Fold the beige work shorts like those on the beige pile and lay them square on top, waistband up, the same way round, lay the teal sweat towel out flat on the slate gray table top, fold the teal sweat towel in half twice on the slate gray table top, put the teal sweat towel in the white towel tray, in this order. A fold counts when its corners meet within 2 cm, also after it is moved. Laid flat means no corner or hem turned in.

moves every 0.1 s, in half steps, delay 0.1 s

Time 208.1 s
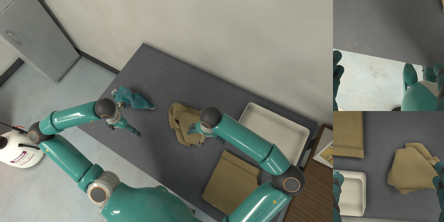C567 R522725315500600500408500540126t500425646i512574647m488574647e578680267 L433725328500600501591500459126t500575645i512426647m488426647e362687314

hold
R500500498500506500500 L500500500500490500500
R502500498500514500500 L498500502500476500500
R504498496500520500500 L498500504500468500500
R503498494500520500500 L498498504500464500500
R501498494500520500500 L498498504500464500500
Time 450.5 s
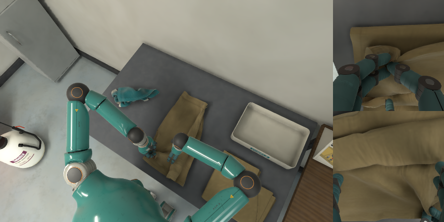C567 R489780315488599507446500416126t500424645i512574647m488574646e554707266 L457781312518598489555500584000t500506646i512495647m488496647e391690356

R478502503e486492516 L491506509
R476502503e486502518 L489506509
R478502503e488504516 L489506507
R484502502 L493504507
R490502501 L496504504
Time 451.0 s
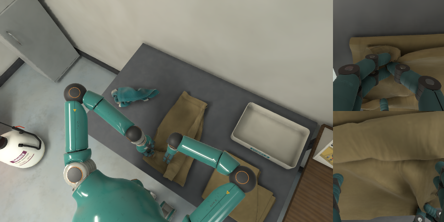C567 R483780316488599507446500416126t500424645i512574647m488574646e551707270 L454782315518598488555500584000t500506646i512495647m488496647e387691357

R496508498 L498506502
R498508500 L498504500
R498512500 L498504500
R500516500 L500506500
R500518500 L500506500
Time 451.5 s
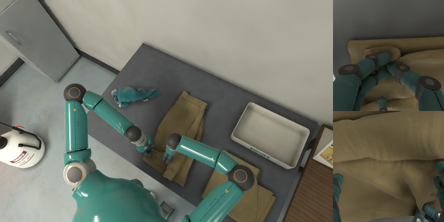C567 R482783315488599507446500416126t500424645i512574647m488574646e550708271 L454784315518598488555500584000t500506646i512495647m488496647e387692357

R500516500 L500504500
R500514500 L500504500
R500510500
hold
R502502500
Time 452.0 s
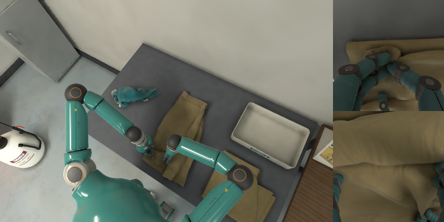C567 R482787315488599507446500416126t500424645i512574647m488574646e550710272 L454785315517598489555500584000t500506646i512495647m488496647e387692357

hold
R500500500
hold
R504500498500500498500
R507500495500500496500
R511500493498500496500
R513500490
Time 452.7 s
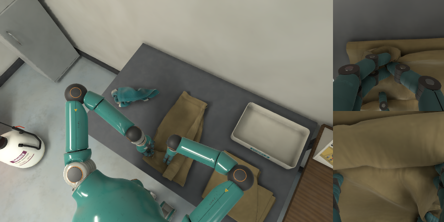C567 R484787315490599507446500416126t500424645i512574647m488574646e550710271 L454785315518598489555500584000t500506646i512495647m488496647e387692357

R513500490498500498500
R515500490498500496500
R517498488
R517498488498500496500
R519500488
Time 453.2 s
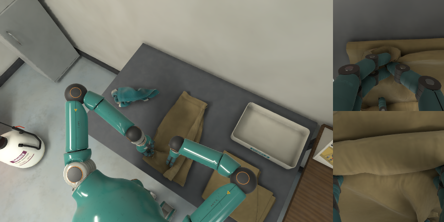C567 R488786311493600505446500416126t500424645i512574647m488574646e552709268 L454785315518598489555500584000t500506646i512495647m488496647e387692357

R519500488498500498500
R520500486498500496500
R520500486
R521500488500500496500e509490487
R519502488498500496500e507488489
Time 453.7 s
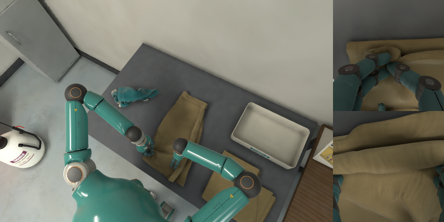C567 R494787308496600503446500416126t500424645i512574647m488574646e555708264 L454785315518598488555500584000t500506646i512495647m488496647e387692357

R518500486
R519498488498500498500 L500500500
R519502488
R518502486500500498500
R520500486500500498500
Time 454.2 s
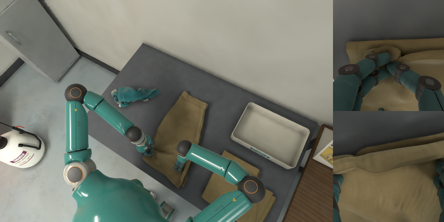C567 R498787305497600502446500416126t500424645i512574647m488574646e557707261 L454785315518598489555500584000t500506646i512495647m488496647e387692357

R520500486
R522500485
R522500483
R524500483498500498500t500501500
R524500483
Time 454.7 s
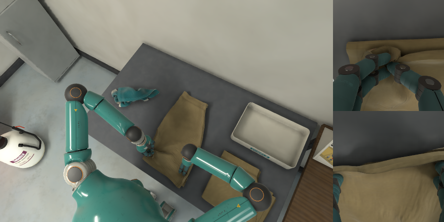C567 R505787300498600502446500416126t500425645i512574647m488574646e561706254 L454785315518598488555500584000t500506646i512495647m488496647e387692357

R522502483
R522502483
R522500483
R522500485500500498500
R520500486
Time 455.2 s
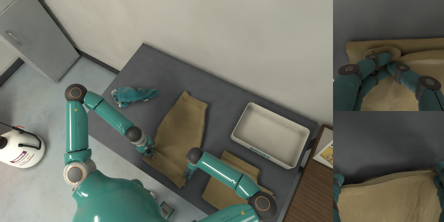C567 R511787295499600501446500416126t500425645i512574647m488574646e564706247 L454785315517598488555500584000t500506646i512495647m488497647e387692357

R518500486
R519500488
R517500490
R515500490498500498500
R513500490
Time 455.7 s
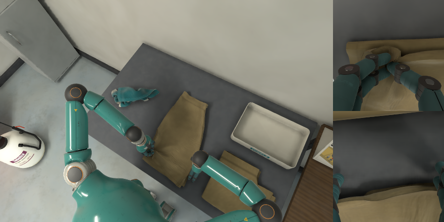C567 R516787292499600501446500416126t500425645i512574647m488574646e566706242 L454785315517598488555500584000t500506646i512495647m488497647e387692357

R511500493e501490490
R509500495
R508492497
R505486495
R504470496
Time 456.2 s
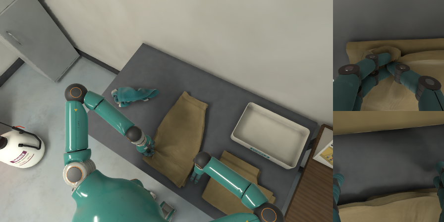C567 R518786291500600500446500416126t500425645i512574647m488574646e567704239 L454785315517598488555500584000t500506646i512495647m488497647e388692357

R504460496
R504456498
R504458500
R502464500
R502472500
